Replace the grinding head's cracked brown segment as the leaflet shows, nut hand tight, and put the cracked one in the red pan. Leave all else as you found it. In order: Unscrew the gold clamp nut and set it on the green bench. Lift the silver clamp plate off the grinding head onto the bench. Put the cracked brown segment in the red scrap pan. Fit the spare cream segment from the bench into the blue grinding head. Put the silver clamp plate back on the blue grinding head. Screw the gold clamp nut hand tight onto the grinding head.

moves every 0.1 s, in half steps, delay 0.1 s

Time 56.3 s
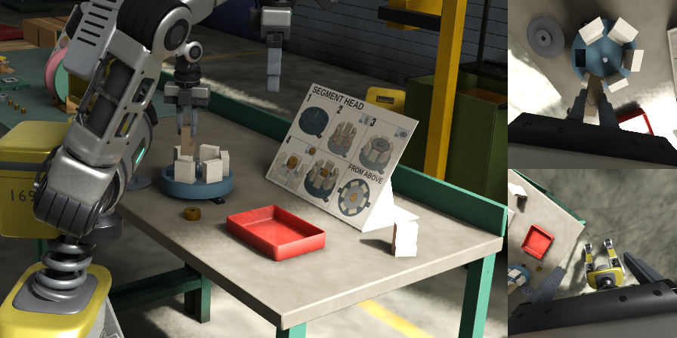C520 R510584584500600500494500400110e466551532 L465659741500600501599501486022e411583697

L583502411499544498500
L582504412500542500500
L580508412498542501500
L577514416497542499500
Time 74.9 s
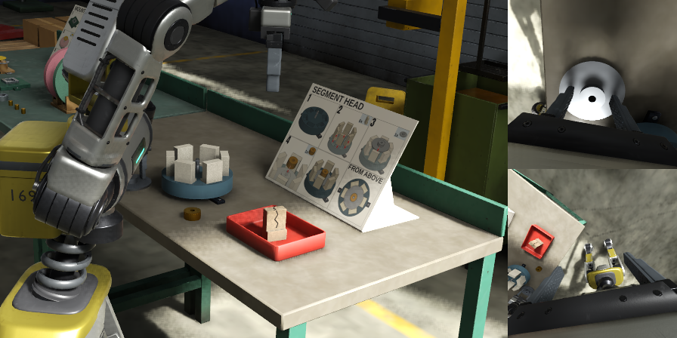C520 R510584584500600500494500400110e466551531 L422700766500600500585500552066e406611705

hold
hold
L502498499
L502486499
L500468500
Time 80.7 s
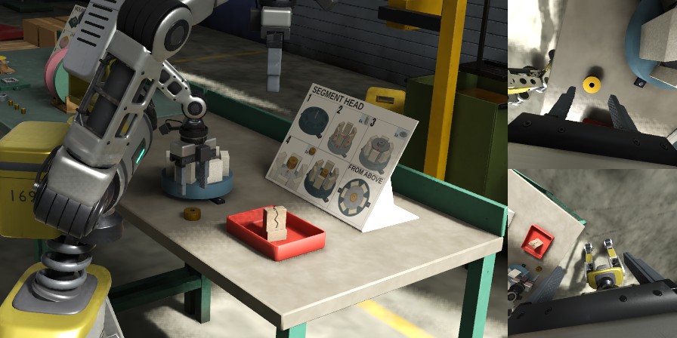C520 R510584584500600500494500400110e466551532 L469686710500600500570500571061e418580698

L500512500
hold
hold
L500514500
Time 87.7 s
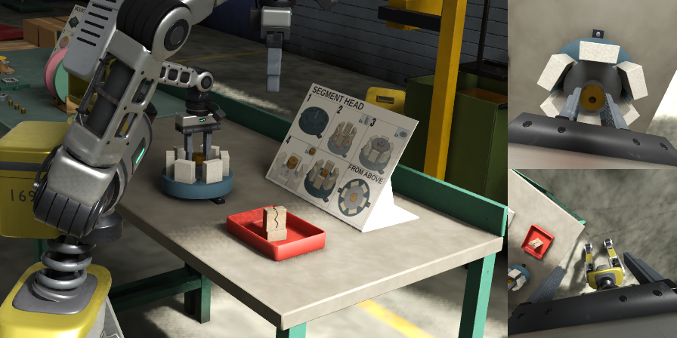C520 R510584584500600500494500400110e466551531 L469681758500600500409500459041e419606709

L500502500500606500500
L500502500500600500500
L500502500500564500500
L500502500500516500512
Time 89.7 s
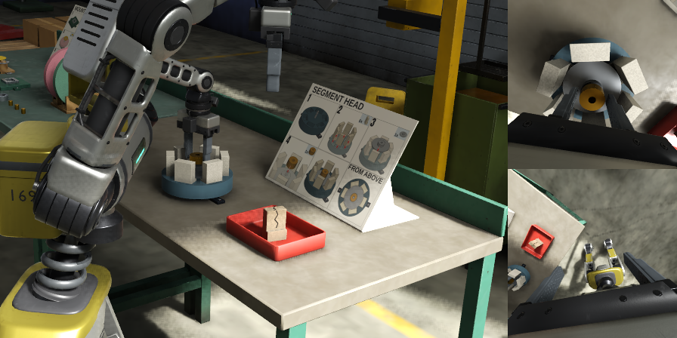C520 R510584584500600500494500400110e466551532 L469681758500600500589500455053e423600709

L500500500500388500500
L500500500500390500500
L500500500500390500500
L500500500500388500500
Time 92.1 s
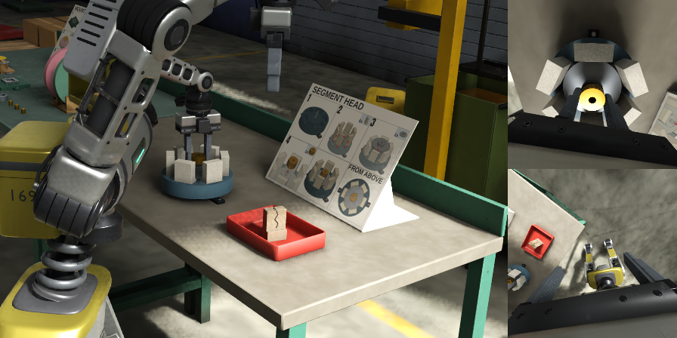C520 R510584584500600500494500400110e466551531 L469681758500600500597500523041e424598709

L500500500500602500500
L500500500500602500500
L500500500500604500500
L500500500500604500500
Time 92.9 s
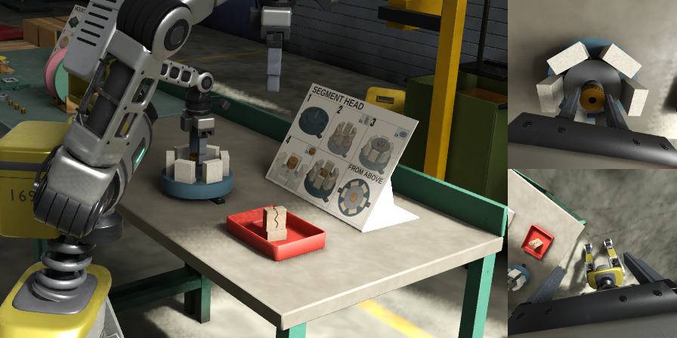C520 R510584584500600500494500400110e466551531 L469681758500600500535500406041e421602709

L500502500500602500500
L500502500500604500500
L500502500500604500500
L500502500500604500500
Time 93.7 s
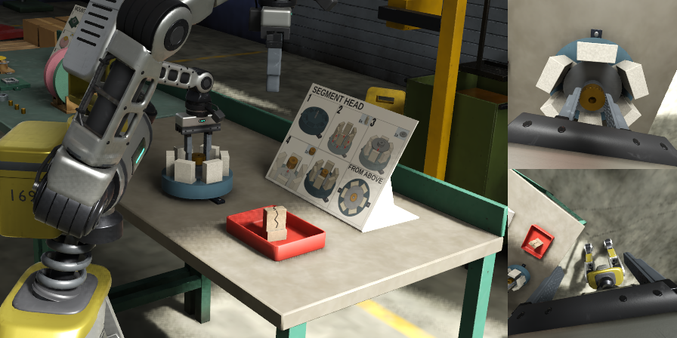C520 R510584584500600500494500400110e466551531 L469681758500600500404500471041e419607709

L500502500500604500500
L500502500500598500500
L500502500500560500500
L500502500500514500512
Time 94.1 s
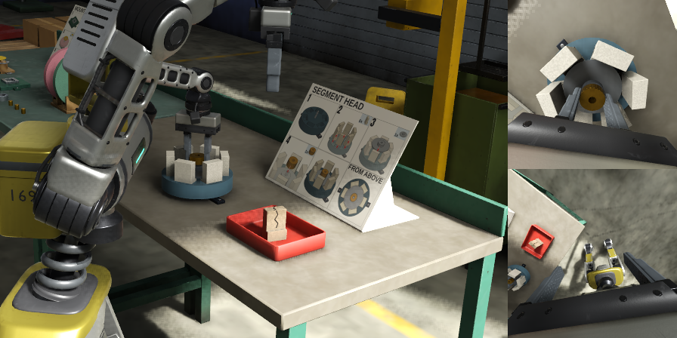C520 R510584584500600500494500400110e466551531 L469681758500600500405500532041e419608709

L500502500500458500500
L500502500500412500500
L500498500500392500500
L500498500500388500500
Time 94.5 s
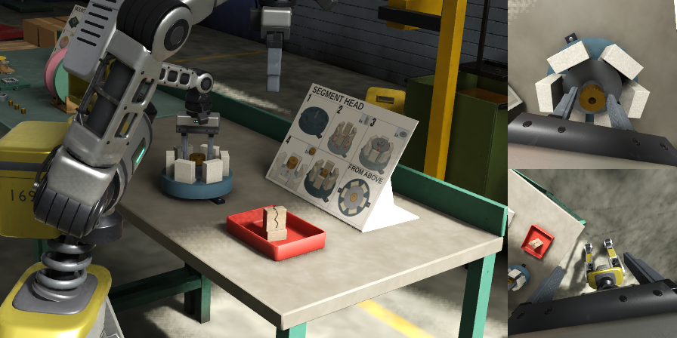C520 R510584584500600500494500400110e466551531 L469682758500600500401500483053e419607709

L500500500500388500500
L500500500500390500500
L500500500500390500500
L500500500500388500500
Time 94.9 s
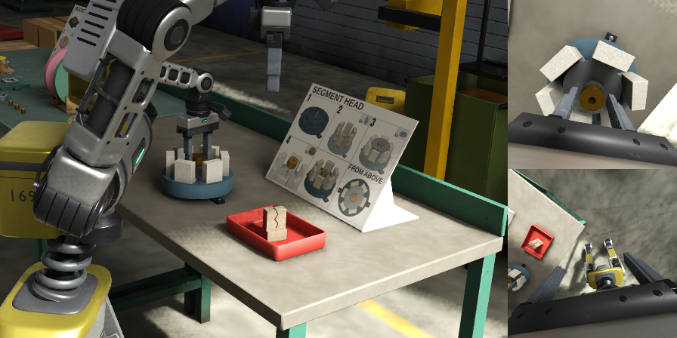C520 R510584584500600500494500400110e466551532 L469682757500600500446500416053e420605709

L500500500500388500500
L500498500500388500500e502494499
L500498500500390500500
L500500500500390500500
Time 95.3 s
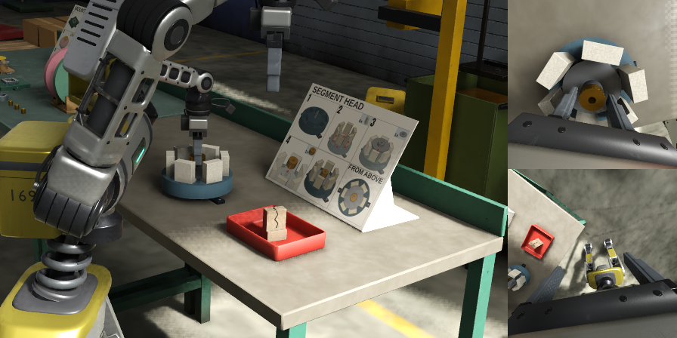C520 R510584584500600500494500400110e466551532 L469681757500600500516500401053e421603709

L500500500500388500500
L500500500500388500500
L500500500500390500500
L500500500499390498500
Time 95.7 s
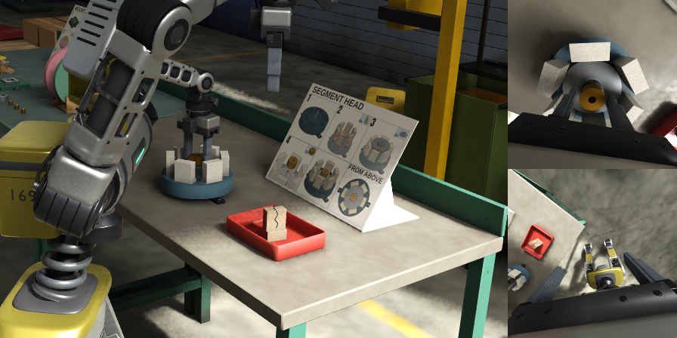C520 R510584584500600500494500400110e466551531 L469682757500600500589500454053e423601709

L500500500500388500500
L500500500500388500500
L500500500500390500500
L500500500500390500500
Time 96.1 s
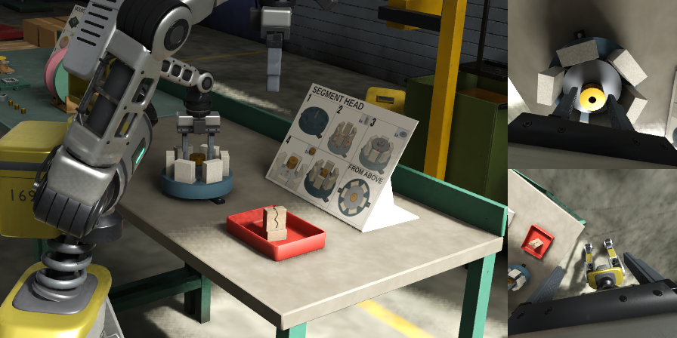C520 R510584584500600500494500400110e466551531 L469682757500600500597500525053e424599709

L500500500500388500500
L500500500500388500500
L500498500500390500500
L500500500500390500500
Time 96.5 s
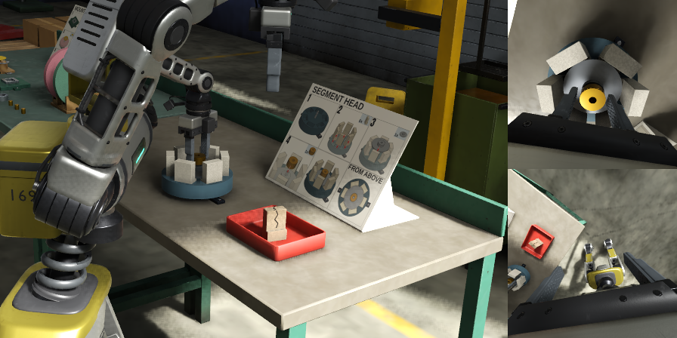C520 R510584584500600500494500400110e466551531 L469681757500600500538500592053e427595708

L500500500500388500500
L501500502502396499500
L500500500502436499500
L500500500500476500500
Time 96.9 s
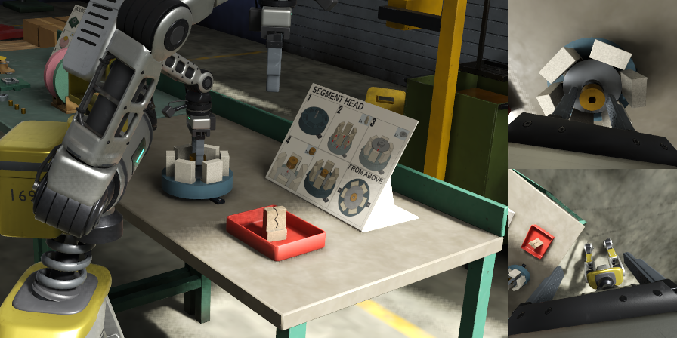C520 R510584584500600500494500400110e466551531 L469681758500600500473500596053e429593708

hold
L500500500
L500500500500508500477
L500500500500544500500
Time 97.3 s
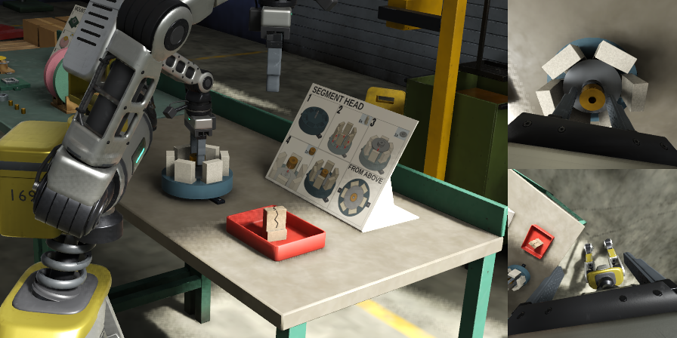C520 R510584584500600500494500400110e466551531 L469681758500600500470500595045e429593708

L500500500500582500500
L500500500500600500500
L500500500500604500500
L500502500500604500500
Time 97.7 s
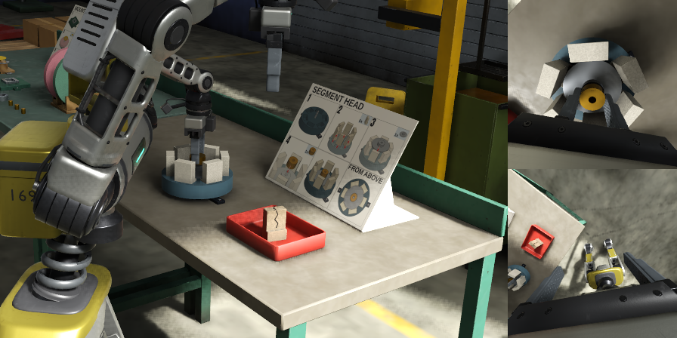C520 R510584584500600500494500400110e466551531 L469681758500600500528500596042e427594708

L500502500500604500500
L500502500500604500500
L500502500500604500500
L500502500500604500500
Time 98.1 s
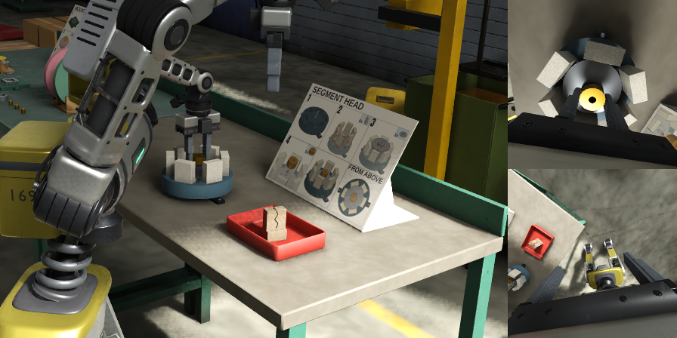C520 R510584584500600500494500400110e466551531 L469681758500600500587500549042e425597709

L500502500500604500500
L500502500500602500500
L500502500500602500500
L500502500500604500500
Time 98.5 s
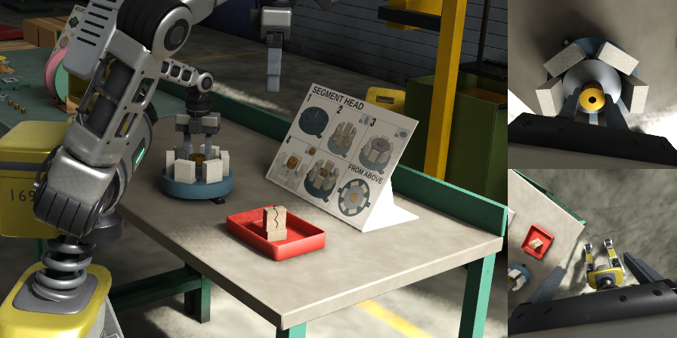C520 R510584584500600500494500400110e466551531 L469681758500600500594500466042e423601709

L500502500500604500500
L500502500500604500500
L500502500500604500500
L500502500500604500500
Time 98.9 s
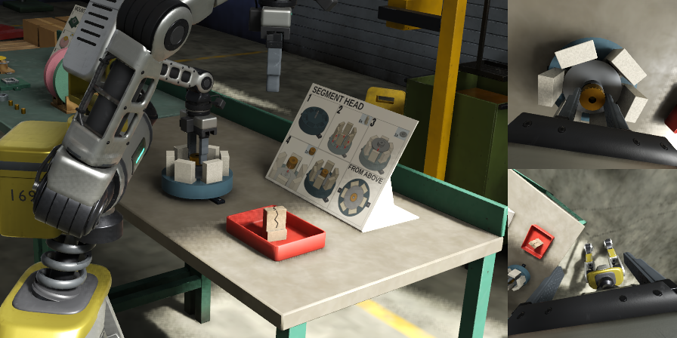C520 R510584584500600500494500400110e466551531 L469682758500600500551500414042e422602709

L500502500500604500500
L500502500500604500500
L500502500500602500500
L500502500500602500500
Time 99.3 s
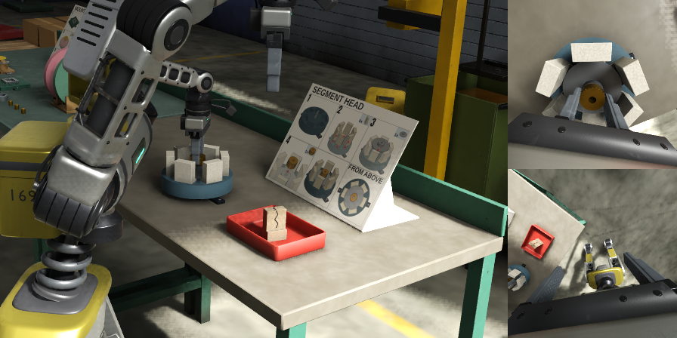C520 R510584584500600500494500400110e466551531 L469682758500600500468500405042e420605709

L500502500500604500500
L500502500500604500500
L500502500500604500500
L500502500500604500500
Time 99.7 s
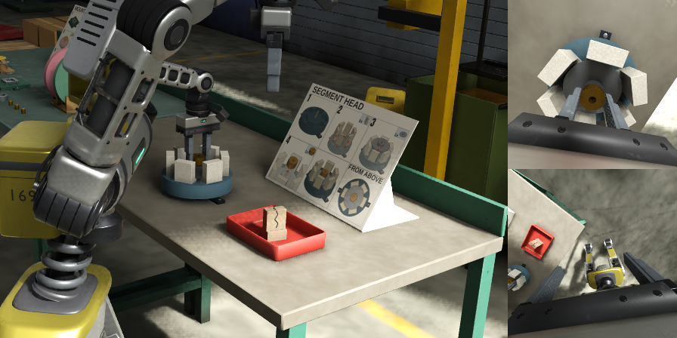C520 R510584584500600500494500400110e466551531 L469682758500600500411500455042e420606709

L500502500500604500500
L500502500500604500500
L500502500500596500500
L500502500500560500500
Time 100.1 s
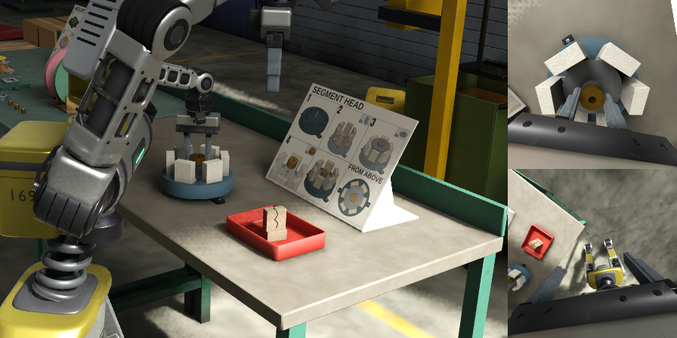C520 R510584584500600500494500400110e466551531 L469682758500600500402500520042e419608709

L500502500500514500512
L500502500500458500500
L500502500500412500500
L500500500500392500500
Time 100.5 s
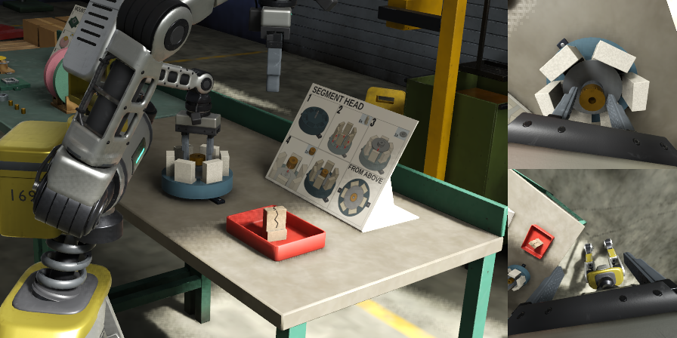C520 R510584584500600500494500400110e466551531 L469682758500600500401500515054e419608709

L500498500500388500500
L500498500500388500500
L500500500500390500500
L500500500500390500500
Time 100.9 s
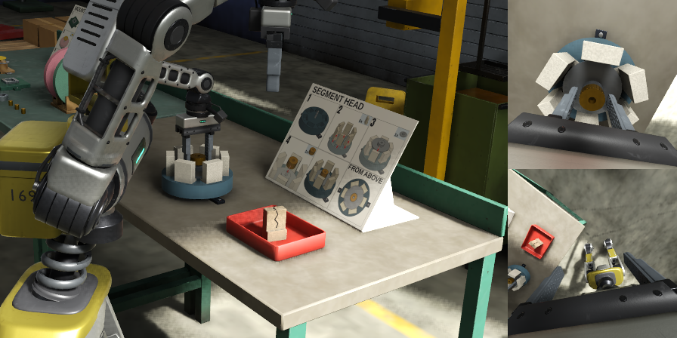C520 R510584584500600500494500400110e466551531 L469682758500600500422500437054e420606709

L500500500500388500500
L500500500500388500500
L500500500500388500500e502496499
L500500500500390500500
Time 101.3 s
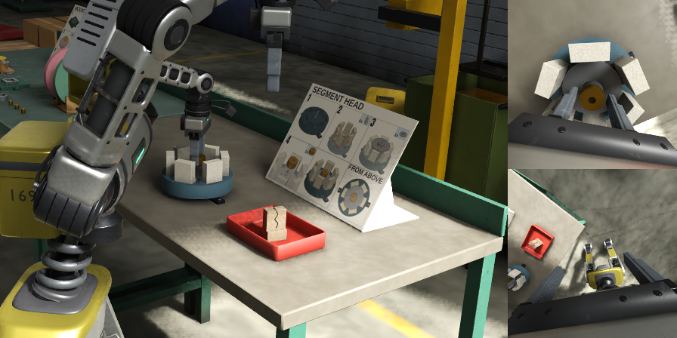C520 R510584584500600500494500400110e466551531 L469682757500600500494500400054e421604709

L500500500500390500500
L500500500500388500500
L500500500500388500500
L500498500500390500500
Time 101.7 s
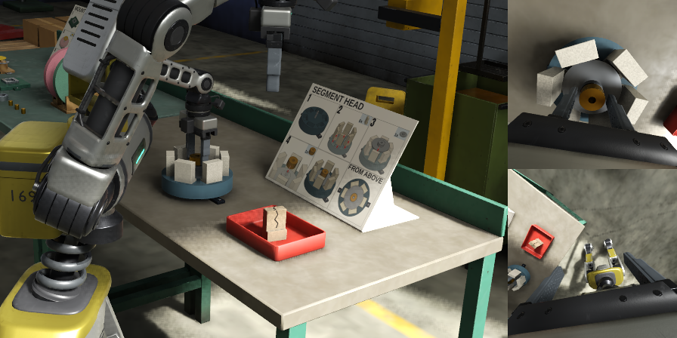C520 R510584584500600500494500400110e466551532 L469682757500600500570500428054e422602709

L500498500500390500500
L500500500500388500500
L500500500500388500500
L500500500500390500500
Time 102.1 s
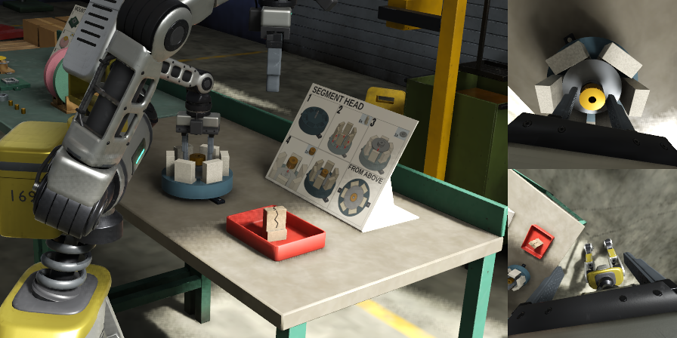C520 R510584584500600500494500400110e466551532 L469682757500600500600500503054e423600709

L500500500500390500500
L500500500500388500500
L500500500500388500500
L500500500500390500500
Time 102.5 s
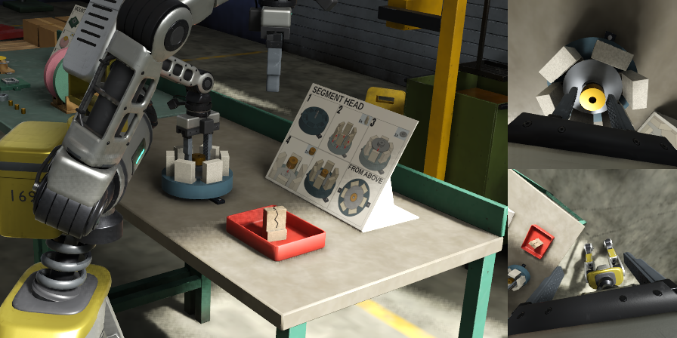C520 R510584584500600500494500400110e466551532 L469682757500600500557500582054e426596709

L500500500502390499500
L500500500502388499500
L500500500500396500500
L500500500500436500500
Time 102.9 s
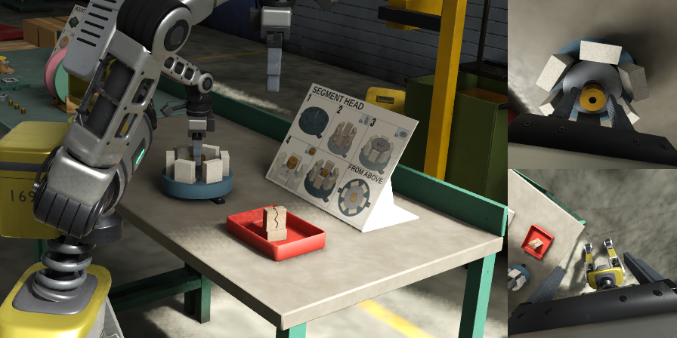C520 R510584584500600500494500400110e466551532 L469682757500600500489500599054e428594708

L500500500500476500500
hold
hold
L500500500500544500477
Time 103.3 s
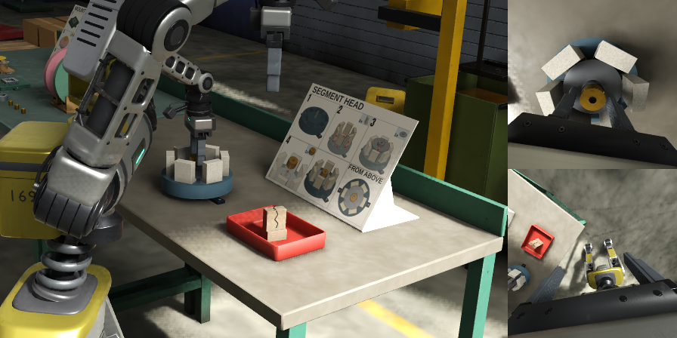C520 R510584584500600500494500400110e466551532 L469682757500600500470500595054e429593708

L500500500500588500500
L500502500500604500500
L500502500500604500500
L500502500500602500500
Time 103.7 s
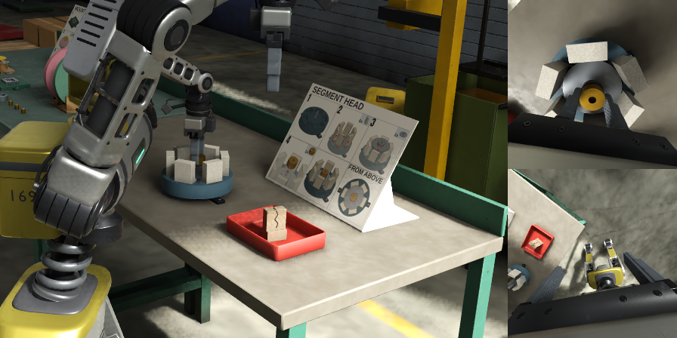C520 R510584584500600500494500400110e466551532 L469682758500600500529500596042e427595708

L500502500500602500500
L500502500500604500500
L500502500500604500500
L500502500500604500500
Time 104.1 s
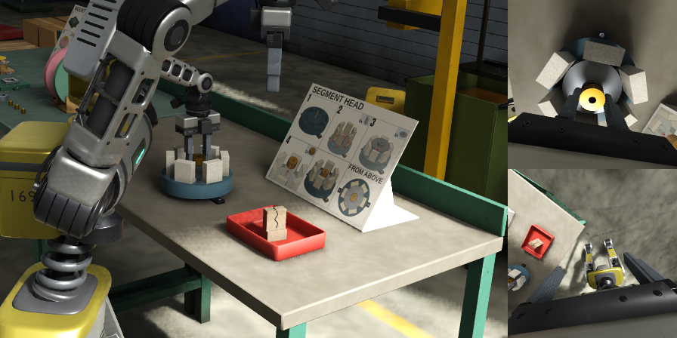C520 R510584584500600500494500400110e466551532 L469682758500600500588500548042e425598709

L500502500500604500500
L500502500500604500500
L499502498500602500500
L499502498500602500500
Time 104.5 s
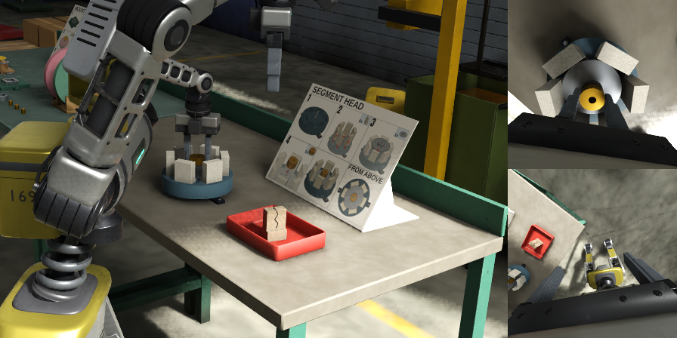C520 R510584584500600500494500400110e466551532 L469682758500600500593500465042e422601709

L499502498500604500500
L499502498500604500500
L500502500500604500500
L500502500500604500500
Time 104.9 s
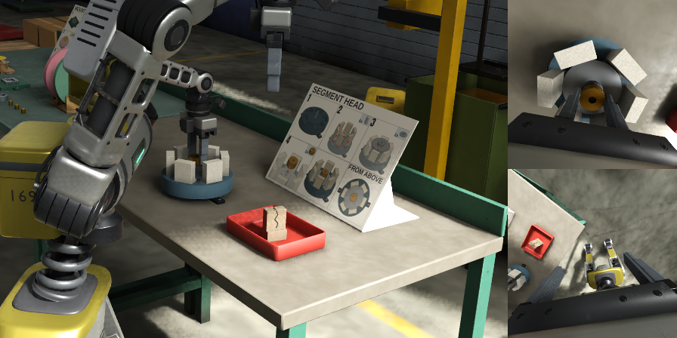C520 R510584584500600500494500400110e466551532 L469682758500600500542500409042e421603709

L500502500500602500500
L499502498500602500500
L500502500500604500500
L500502500500604500500
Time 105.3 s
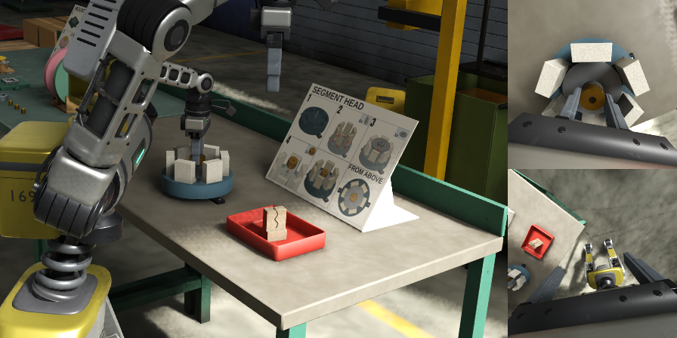C520 R510584584500600500494500400110e466551532 L469682758500600500477500403042e420605709

L500502500502604499500
L500502500502604499500
L500502500502604499500
L500502500500604500500
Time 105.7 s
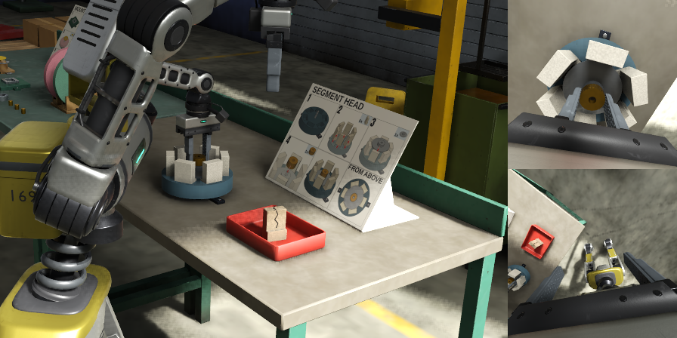C520 R510584584500600500494500400110e466551532 L469682758500600500415500447042e420607709

L500502500500604500500
L500502500500602500500
L500502500500596500500
L500502500500560500500
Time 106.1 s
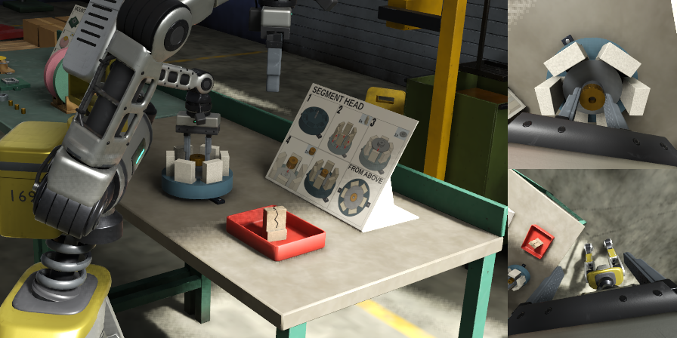C520 R510584584500600500494500400110e466551532 L469682758500600500402500520042e419608709

L500502500500514500512
L500502500500460500500
L500502500500414500500
L500500500500394500500
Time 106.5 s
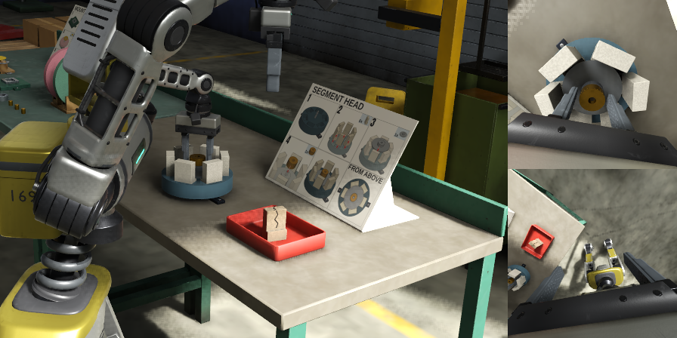C520 R510584584500600500494500400110e466551532 L469682758500600500401500517054e419608709

L500500500500392500500
L500500500502392499500
L500498500500390500500
L500498500500390500500
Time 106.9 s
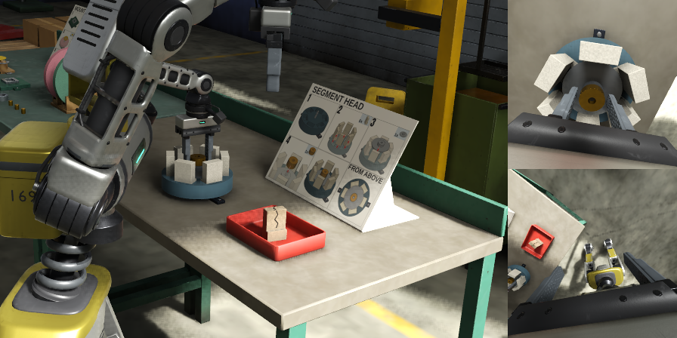C520 R510584584500600500494500400110e466551532 L469682757500600500420500440054e420606709

L500500500500392500500
L500500500500392500500
L501500502500392500500
L500500500500392500500
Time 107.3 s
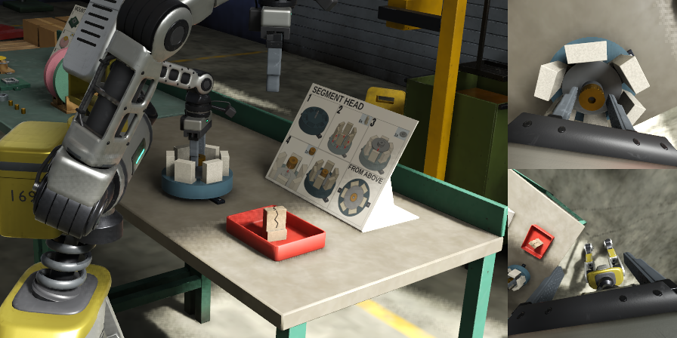C520 R510584584500600500494500400110e466551532 L469682757500600500489500401054e421604709

L500500500500392500500e499496498
L500500500500390500500
L500500500500390500500
L500500500500392500500
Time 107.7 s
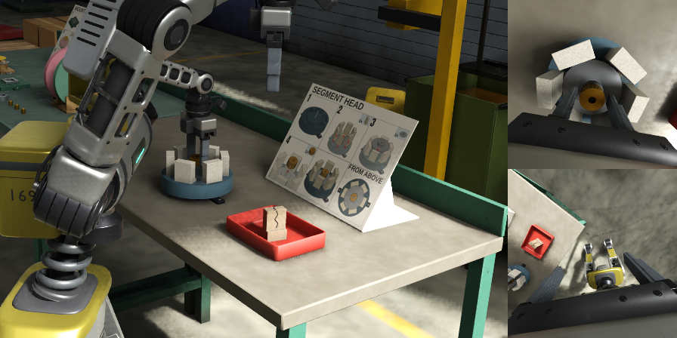C520 R510584584500600500494500400110e466551531 L469682758500600500572500430054e422602709

L500500500499392498500
L500500500499392498500
L500500500500392500500
L500500500500392500500
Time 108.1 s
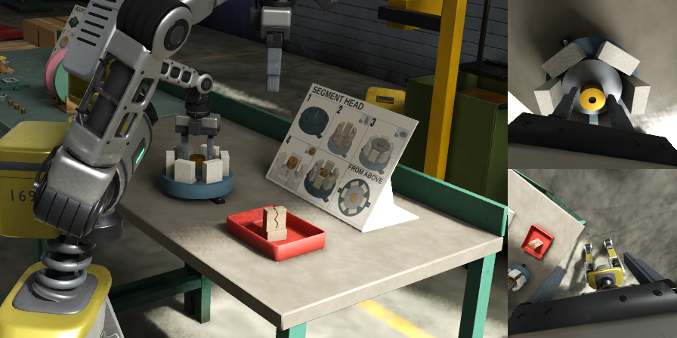C520 R510584584500600500494500400110e466551531 L469682758500600500600500504054e423600709

L500500500500392500500
L500498500500392500500
L500498500500392500500
L500500500500390500500
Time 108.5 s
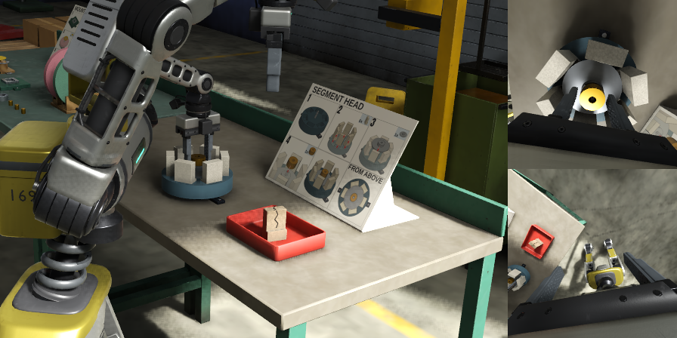C520 R510584584500600500494500400110e466551531 L469682758500600500573500568054e425598709

L500500500500390500500
L500500500500392500500
L500500500500400500500
L500500500500436500500
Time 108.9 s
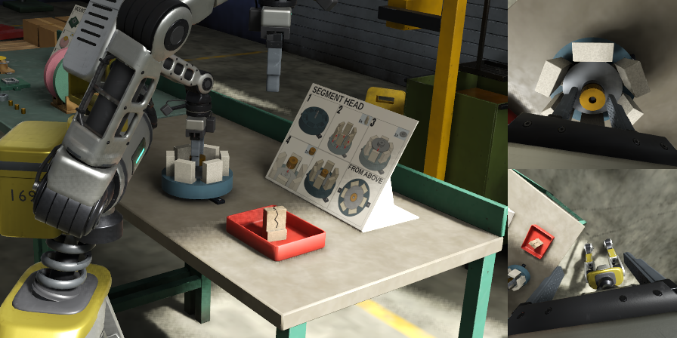C520 R510584584500600500494500400110e466551531 L469682757500600500502500600054e427595708

hold
hold
hold
L500500500500546500477
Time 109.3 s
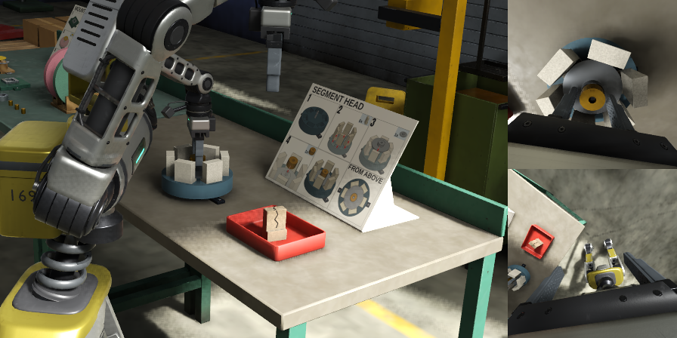C520 R510584584500600500494500400110e466551531 L469682758500600500483500599054e428594708

L500500500500590500500
L500502500500608500500
L500502500500610500500
L500502500500610500500
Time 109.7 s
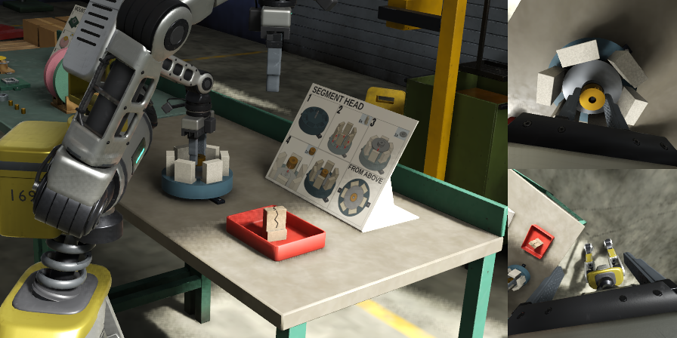C520 R510584584500600500494500400110e466551531 L469682758500600500544500590042e426596708

L500502500500608500500
L500502500500608500500
L500502500500610500500
L500502500500610500500
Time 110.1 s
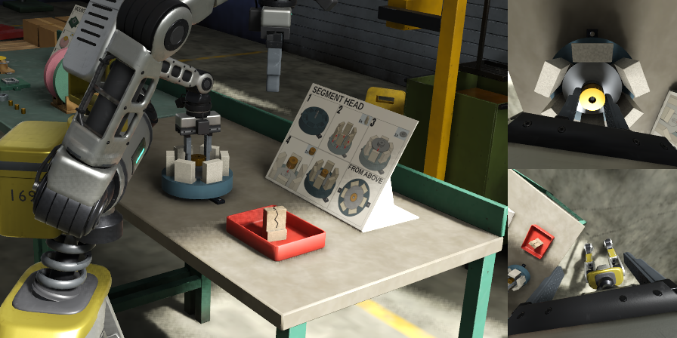C520 R510584584500600500494500400110e466551531 L469682758500600500596500529042e424599709

L500502500500608500500
L500502500500608500500
L500502500500610500500
L500502500500610500500
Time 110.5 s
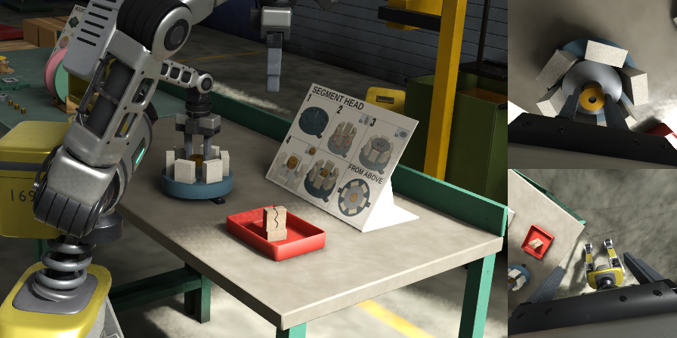C520 R510584584500600500494500400110e466551531 L469682758500600500587500451042e422602709

L500502500500610500500
L500502500500610500500
L500502500500608500500
L500502500500608500500
